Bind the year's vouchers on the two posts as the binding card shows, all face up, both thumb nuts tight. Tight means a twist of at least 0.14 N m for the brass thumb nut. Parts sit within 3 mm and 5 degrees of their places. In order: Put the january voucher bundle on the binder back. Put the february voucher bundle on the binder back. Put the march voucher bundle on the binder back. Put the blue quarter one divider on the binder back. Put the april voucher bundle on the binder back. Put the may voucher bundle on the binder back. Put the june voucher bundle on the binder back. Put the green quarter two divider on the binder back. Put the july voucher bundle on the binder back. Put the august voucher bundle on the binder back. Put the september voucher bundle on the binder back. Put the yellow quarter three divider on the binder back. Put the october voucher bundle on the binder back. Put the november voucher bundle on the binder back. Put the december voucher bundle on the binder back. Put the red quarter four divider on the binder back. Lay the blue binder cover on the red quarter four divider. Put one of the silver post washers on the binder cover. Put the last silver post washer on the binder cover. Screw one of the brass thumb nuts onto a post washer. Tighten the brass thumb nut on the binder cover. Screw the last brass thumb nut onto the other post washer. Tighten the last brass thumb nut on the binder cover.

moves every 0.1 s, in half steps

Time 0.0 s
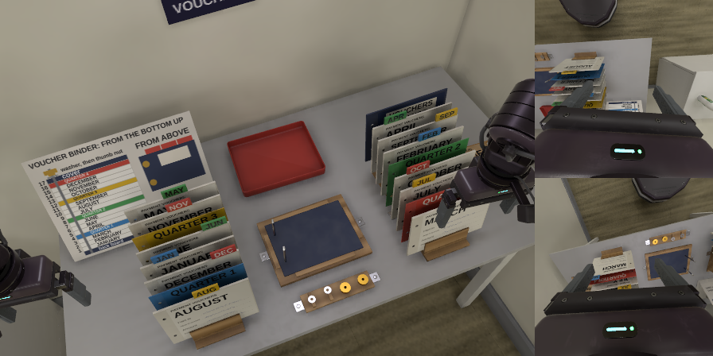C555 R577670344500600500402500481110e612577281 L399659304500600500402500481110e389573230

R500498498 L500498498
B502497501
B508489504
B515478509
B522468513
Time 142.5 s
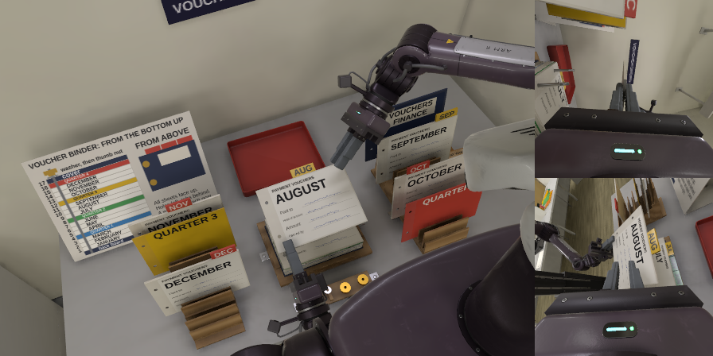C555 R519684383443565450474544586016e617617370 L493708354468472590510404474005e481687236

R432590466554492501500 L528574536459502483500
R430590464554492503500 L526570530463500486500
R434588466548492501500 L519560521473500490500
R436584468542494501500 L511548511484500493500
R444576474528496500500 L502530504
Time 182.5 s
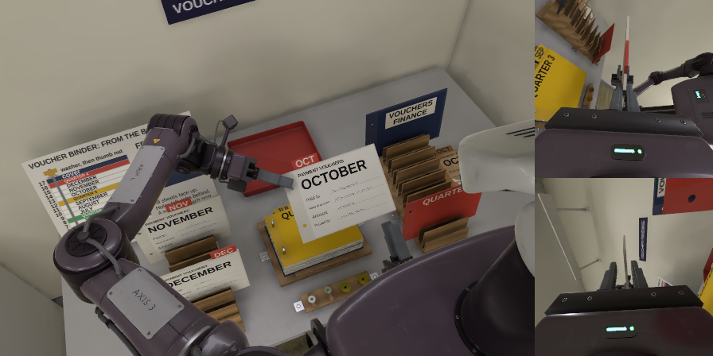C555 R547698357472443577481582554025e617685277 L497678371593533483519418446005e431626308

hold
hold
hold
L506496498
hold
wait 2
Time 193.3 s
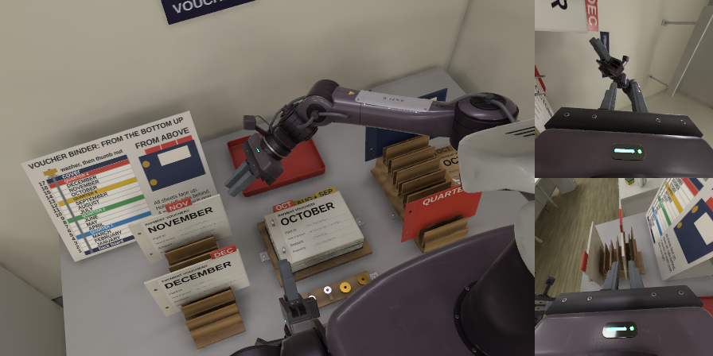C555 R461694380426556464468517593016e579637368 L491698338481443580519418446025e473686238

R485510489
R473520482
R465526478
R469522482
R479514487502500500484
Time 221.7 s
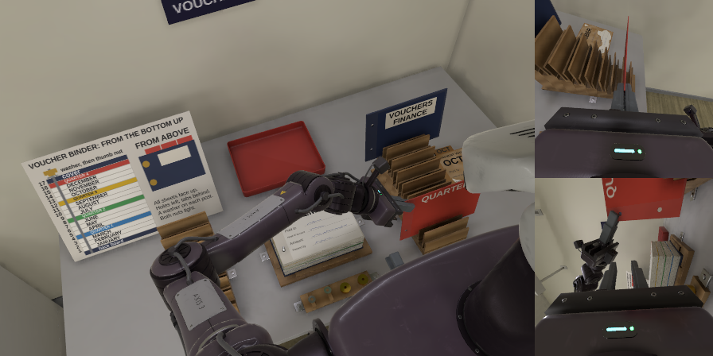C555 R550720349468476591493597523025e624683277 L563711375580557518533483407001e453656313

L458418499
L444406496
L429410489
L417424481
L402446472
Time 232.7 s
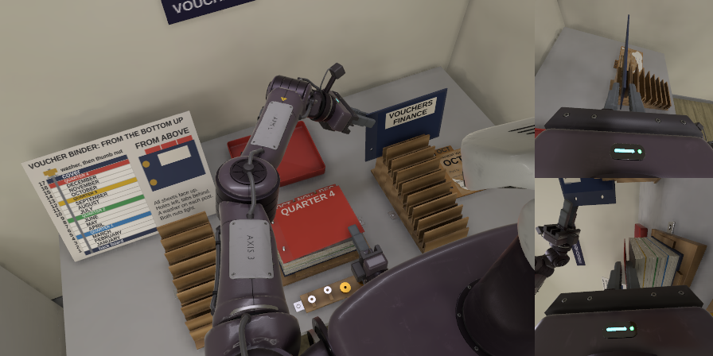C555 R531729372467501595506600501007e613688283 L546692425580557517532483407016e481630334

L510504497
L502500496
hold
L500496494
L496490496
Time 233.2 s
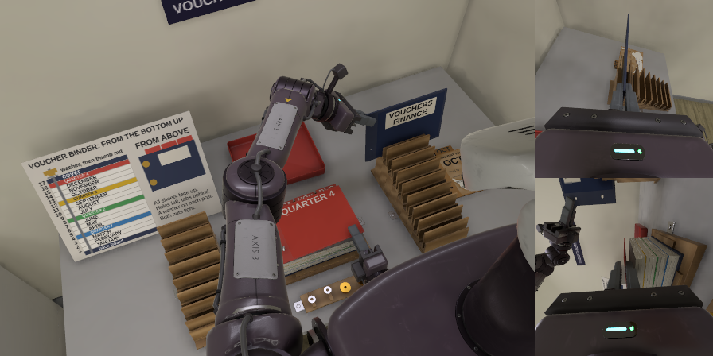C555 R531729372467501594506600501007e613688283 L547693425580557517532482407004e484630334

L490480497
L476464494
L457454487
L426456477
R500500496 L402462468
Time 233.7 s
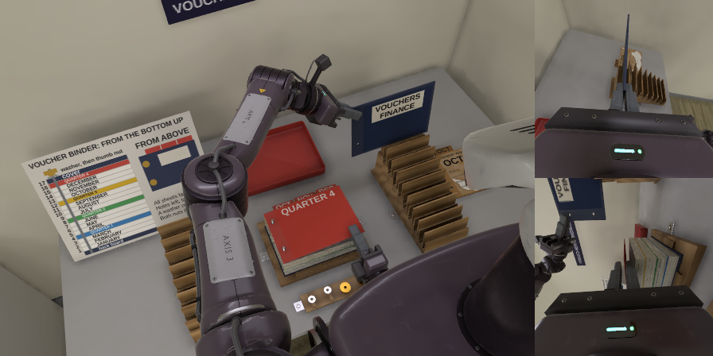C555 R531729372467501594506600501007e613688283 L535684422580557517533483407004e470625333

R501500490 L385474459
R505498480 L381484456
R512494465502500500500 L379490454
R519490453504500502500 L383492451500500498500
R527478450512500507500 L394492447496500496500
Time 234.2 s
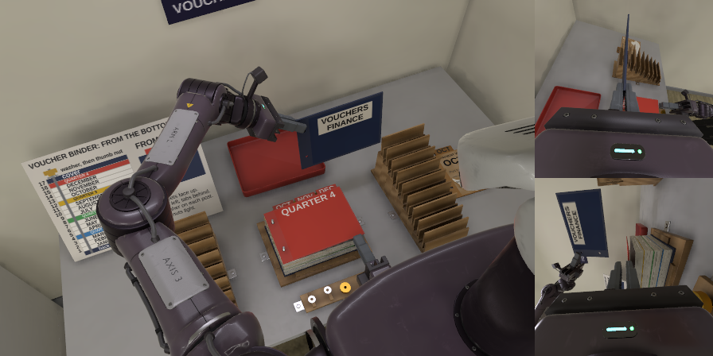C555 R534728364467499595505600503007e616686279 L502680411581557518533482407004e444621321

R533462456525500512517 L414492439486500495500
R538446469539500518500 L449494427469500490500
R543438479550498523500 L485494415457500483500
R543434483554498525500 L508494407447500479500
R539434483550498523500 L518492403442500478500e489518489
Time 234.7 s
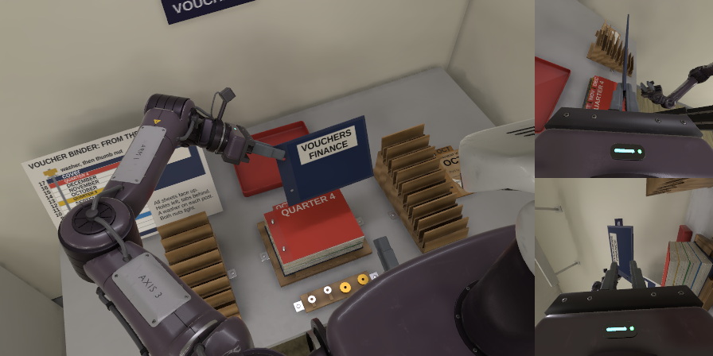C555 R545712356470456585487590542024e614685275 L494679389587549499528447420004e435620313

R525432490537498516500e483502489 L520492403443502480500
R514432499523498511500e510498497 L518492411449502481500
R506448504510500505500 L516492435461500484500
R502468504 L511494459475500490500
R502484504 L509496479488500495500
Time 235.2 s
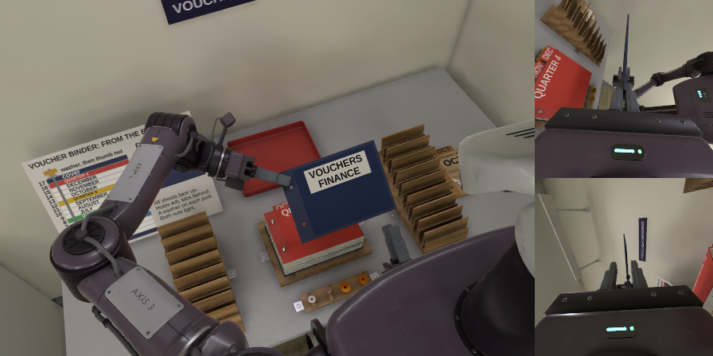C555 R547699356473443577481582554024e616685274 L496677372593534483520419445004e431625308

R502492502 L505498492496500498500
L504500496498500498500
hold
hold
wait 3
R502500500 L504496500
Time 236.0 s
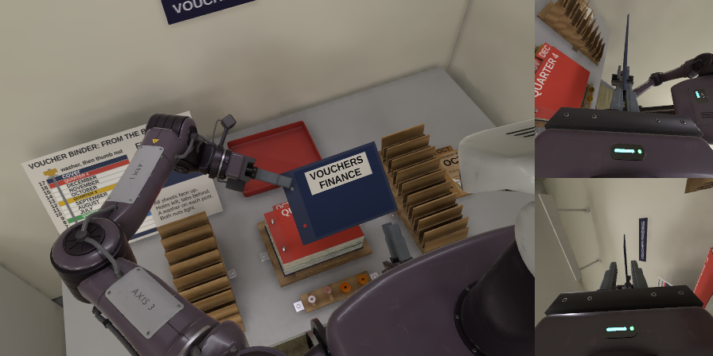C555 R547698357473443577481582554024e617685275 L497677371593533483519418446004e431625308

hold
L504498498
R502500498
hold
R502498500
R500494506
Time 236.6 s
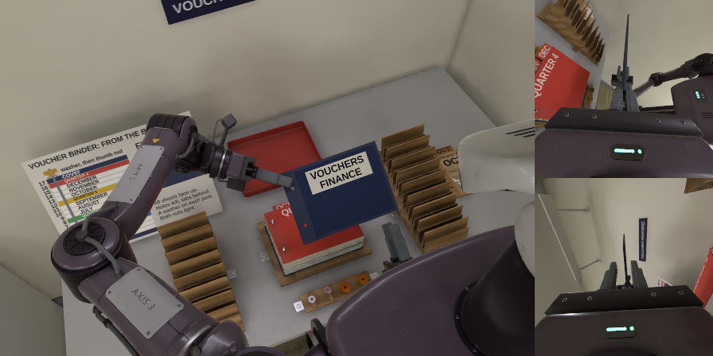C555 R547699357473443577481582554024e616685275 L497677372593533483519418446004e431625308

R497488512
R492480525
R490476533
R492478529
R495486518500498500475
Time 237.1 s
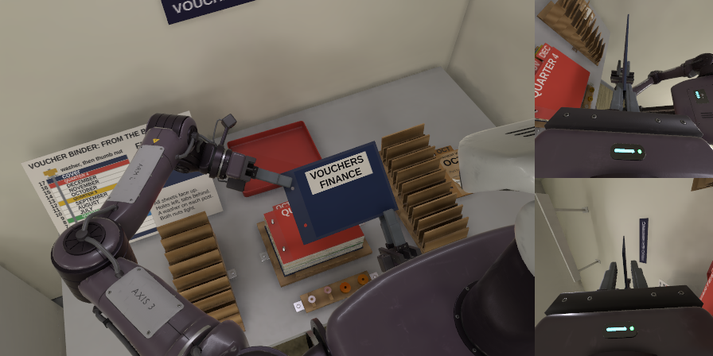C555 R545694364473443577481582554024e618686280 L497677372593533483519418446004e431625308

R499492508
hold
hold
hold
hold
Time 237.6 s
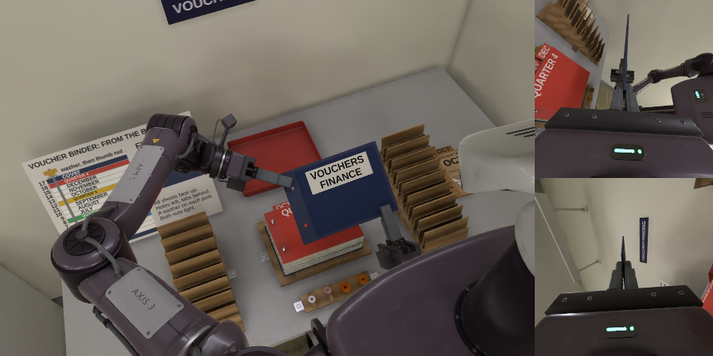C555 R544693365472443577481582554003e619686281 L497677371593533483519418446004e431625308

L502498498500500500514
L504498498500500500512
hold
L502498498
L502498498
hold
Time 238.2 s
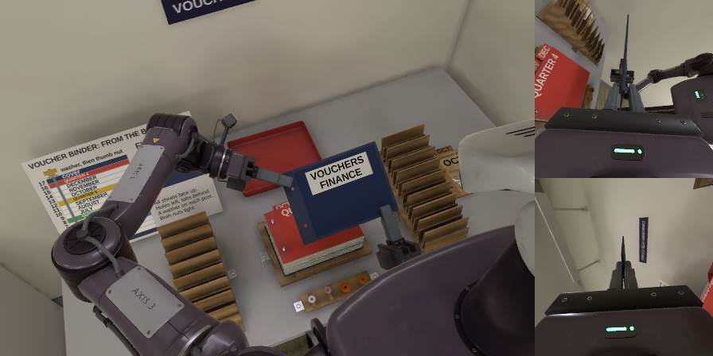C555 R544693365472443577481582554003e619686281 L497677372593533483519418446016e431625308

L502498498
L492496499
L480490501
L466486504504502504500
L458482505509504509500
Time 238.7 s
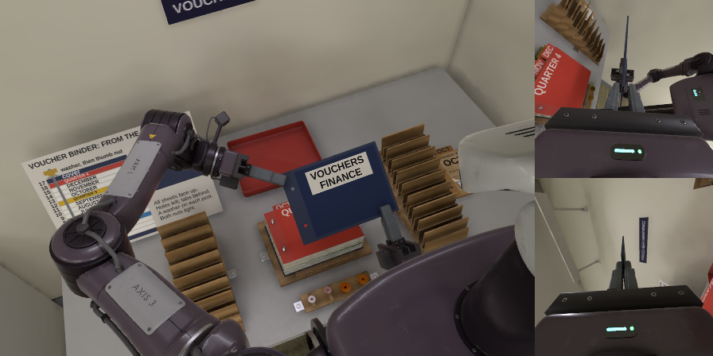C555 R544693365472443577481582554003e619686281 L492676372593534483519419445016e432622309

R500508502494500500500 L466484504519506523500
R496520506486500497500 L480492499530510534500
R491540511475500492500 L492514493537514542500
R485558515465500488500 L497536490541516547500
R481568519459502485500 L501554490543516549500
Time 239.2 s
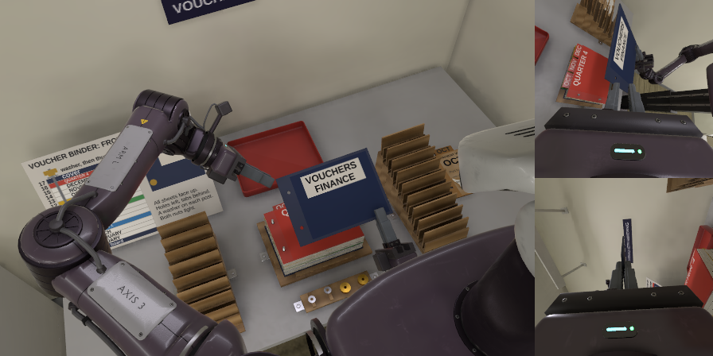C555 R542702368469460586486591538003e620685281 L486678372575565489534447422016e428612304

R481572521457500485500 L499564488543516547500
R483572519459500487500 L499570488543516547500
R485568515463500486500 L499570490541514545500
R489558509473500490500 L499572492530510534500
R494548504484500495500 L500572494519506521500
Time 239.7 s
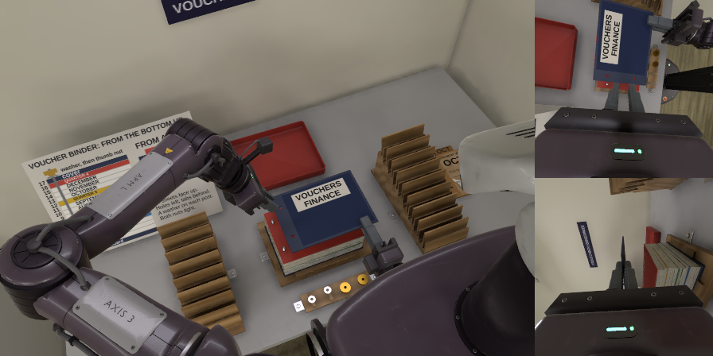C555 R537721373467496594499600504003e620686282 L486697370542590510534495406016e424612299

R498532502492500499500 L500556496509504509500
R502514500 L500534498
R502504500 L502516498502500502500
L504504498
R502498498 L502500498
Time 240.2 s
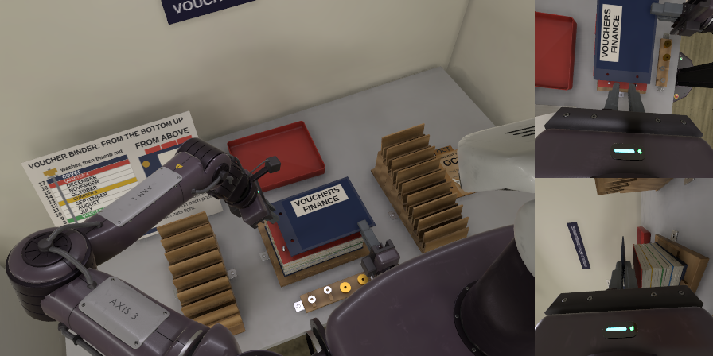C555 R537726373467500594501600500003e619686282 L486706370538591514533501405016e424616299

hold
hold
hold
hold
R496498496
R488496493502500498500
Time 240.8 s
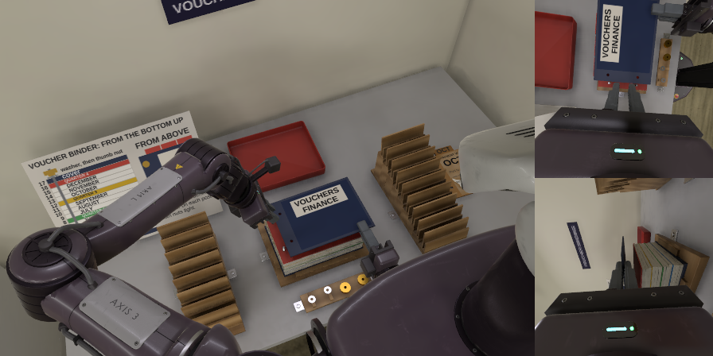C555 R536726373467500594501600500003e618686282 L486706370538591514533501406016e424616299

R481496489502500494500
R477496487502500494500
R481498489502500496500 L502498498
R490502493
R498508496
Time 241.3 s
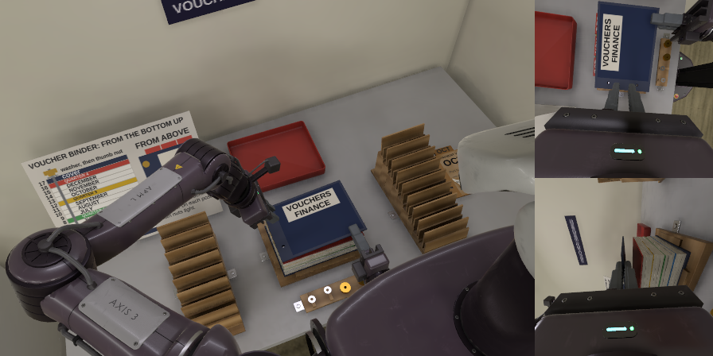C555 R531726371467501594505600501003e615687281 L486706370538591514533500406016e424616299

R502510498
R502510500
R502508500
R502504498
hold
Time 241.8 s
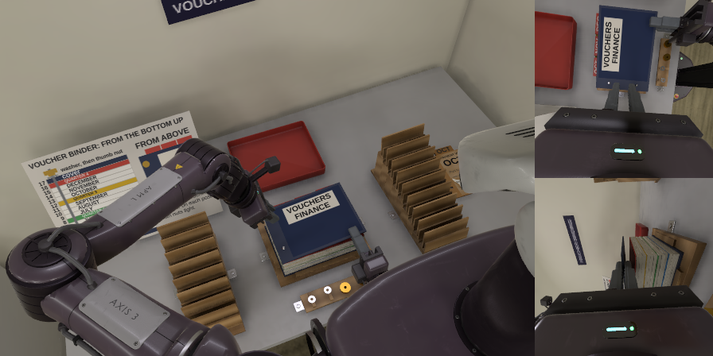C555 R531728371467501594505600501003e614688281 L486706370538591514533501406016e424616299

hold
R502498498502500500514
R502500500502500500507
R502498500
hold
L504500498498498500500
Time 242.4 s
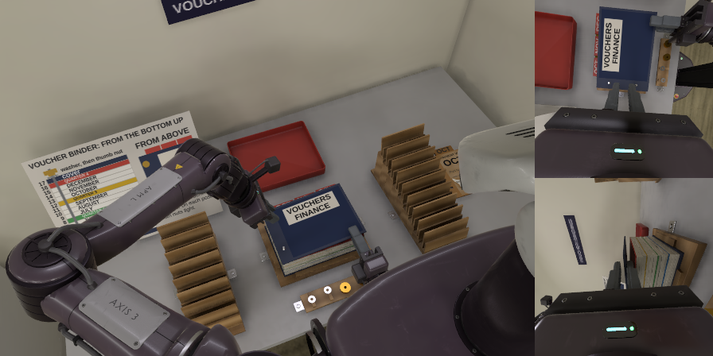C555 R531728371467500594505600502010e613688281 L486706370538591514533500406016e424616299

R505500492 L507504490498488502500
R509500481 L513510479498476506512
R516496467 L524522460493456510500
R525492456 L535534446489434515500
R544488461 L542540435487422517500
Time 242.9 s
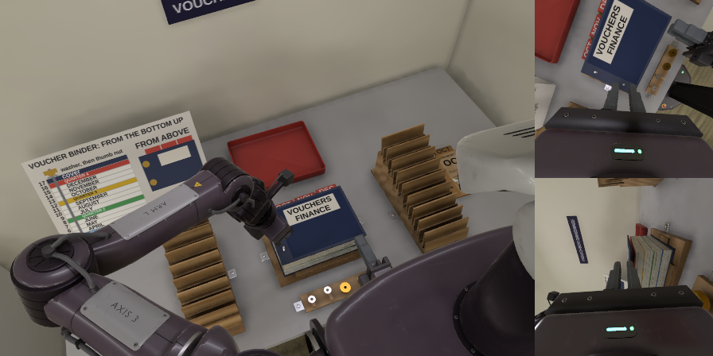C555 R535728363467500594505600502010e617686278 L491713360523595520568499427025e424619299

R562482472500500500515 L544542429483416515500e529526544
R584476491 L542550431481414513500
R595476506 L540558435479414509500
R595476512 L538564439478414505500
R587478510 L532568444478416503500
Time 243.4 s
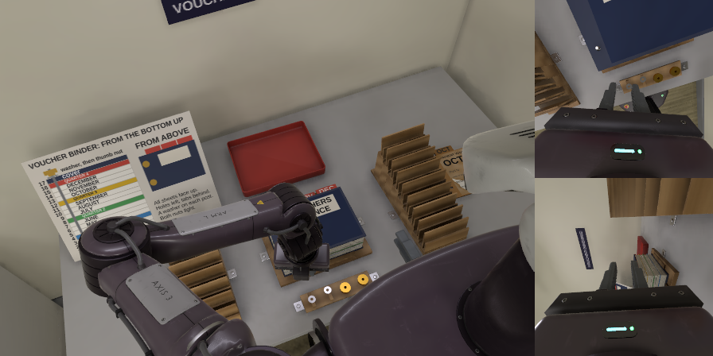C555 R559722363467501594506600501025e636676276 L502729342501600509600499499028e435631312

R565482508 L527568450482430499500
R538488504 L520560461486446499500
R518494501 L511542477492468499500
L503522490498488498500
L500510496
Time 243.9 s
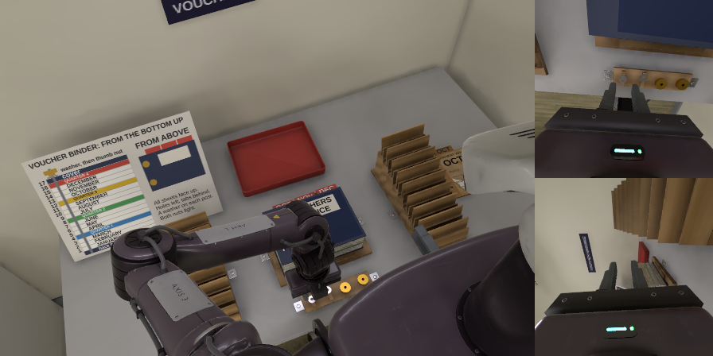C555 R566720364467500594506600502025e643671278 L506741335500600500594500533028e442642313

L500504498500500500500
hold
hold
hold
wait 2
R498498496 L496498498
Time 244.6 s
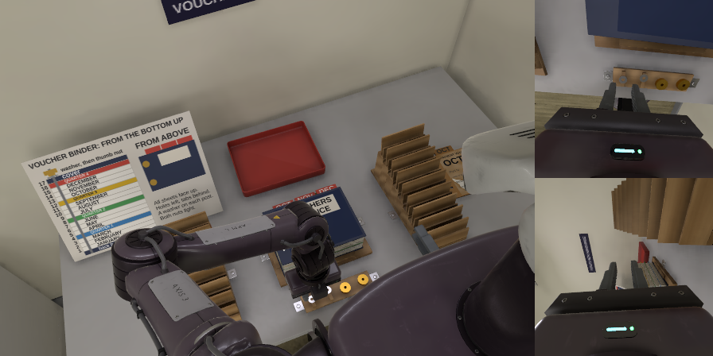C555 R566720364467500594506600502025e643671277 L506741336500600500594500533028e442642313

hold
hold
hold
L498512500
L498524498
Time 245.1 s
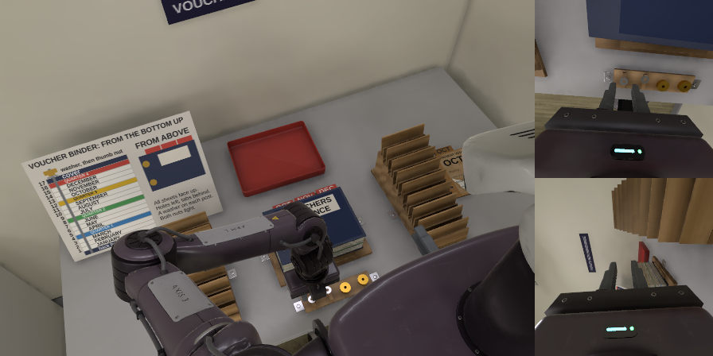C555 R566720363467500594506600502025e643671277 L505743336500600500594500533028e442643313

L498534498
L498538498e512512503
L498528498
L500514498
hold
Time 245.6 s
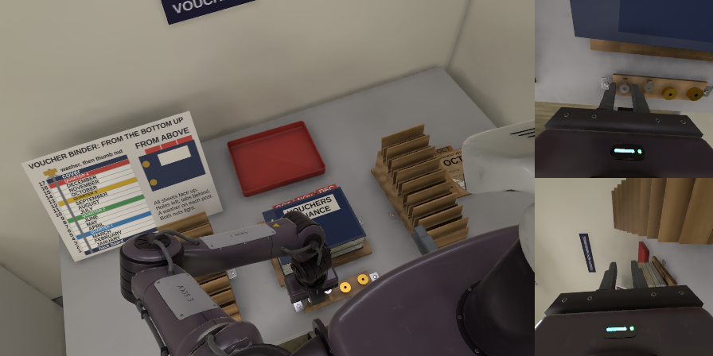C555 R566720363467500594506600502025e643671277 L505750336500600500594500533028e443645313

hold
L500500498500500500472
hold
hold
hold
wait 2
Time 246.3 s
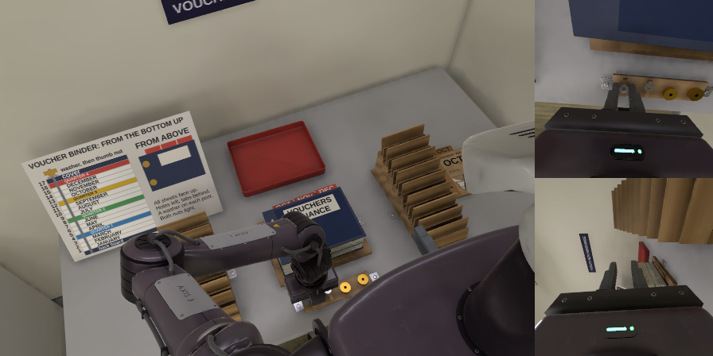C555 R566720363467500594506600502025e643671277 L505750336500600500594500533017e443646313

L500498498
L500492498
L500482500
L496462504
L491440513
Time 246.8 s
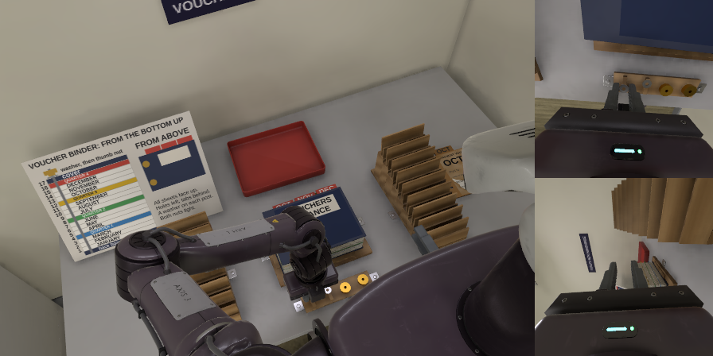C555 R566720363467500594506600502025e643671277 L505744337500600500594500533017e442644313

L486422525
L482414535
L477422546e493434516
L471440554e499436518
L464462566e503460512
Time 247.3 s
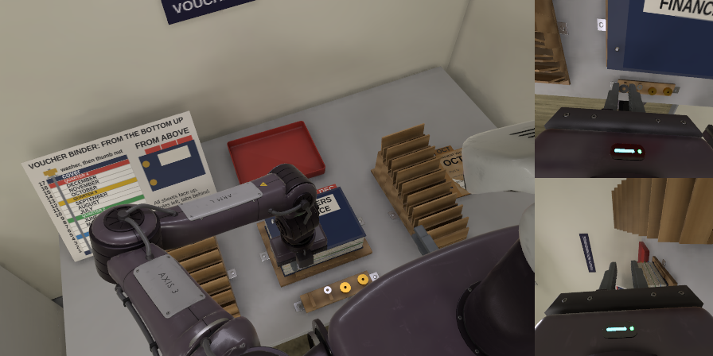C555 R566720363467500594506600502025e643671277 L498725349500600500594500533017e439629316

L461484575
L457496581
L457498581
L459500577
L462502571
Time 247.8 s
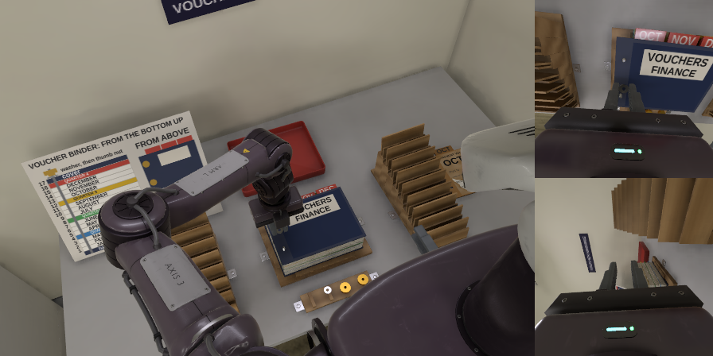C555 R566720363467500594506600502025e643671277 L487724372500600499594500533017e443626319

L473504550
L484506527
L493506510
L498504502
L500502498
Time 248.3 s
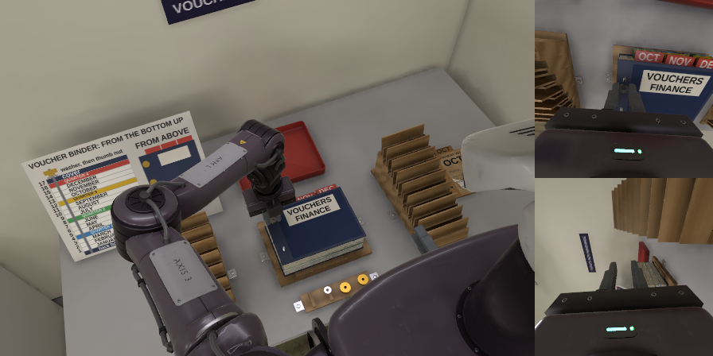C555 R566720363467500594506600502025e643671277 L484726378500600500595500533017e446627322

L500502496500498500500
hold
L500498498
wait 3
L500502502
L499506508
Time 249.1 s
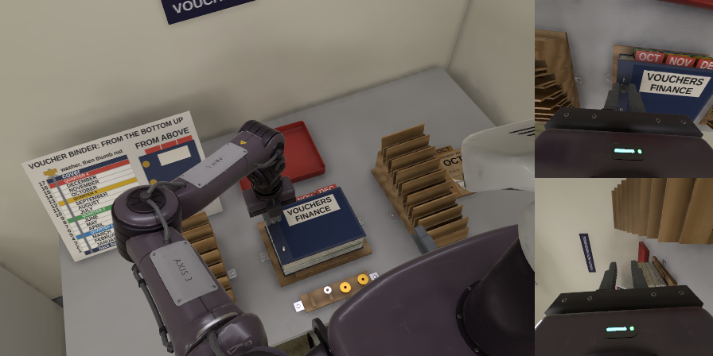C555 R566720363467500594506600502025e643671277 L484726378500600500594500533017e447627322

L497510510
L497512508
L498512504
L498510500
L500510498
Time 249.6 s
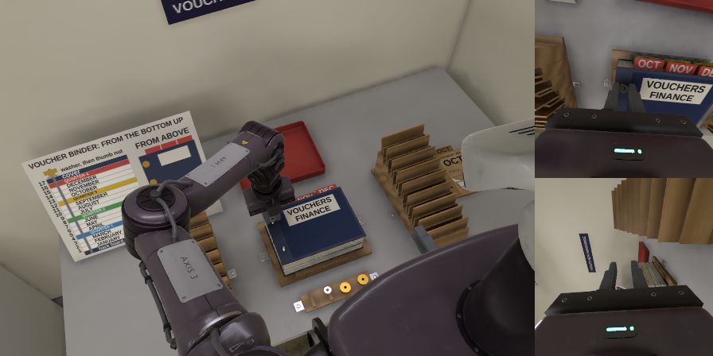C555 R566720363467500594506600502025e643671277 L483729380500600500594500534017e449629323

L500510498
L500508498
hold
L500500498
hold
hold
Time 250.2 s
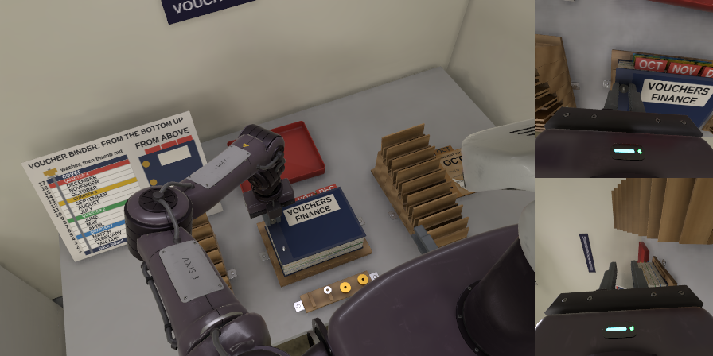C555 R566720363467500594506600502025e643671277 L483731380500600500594500534017e449630323

L500498498500500500514
L500498498500500500511
hold
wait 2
L500500498
L500496498
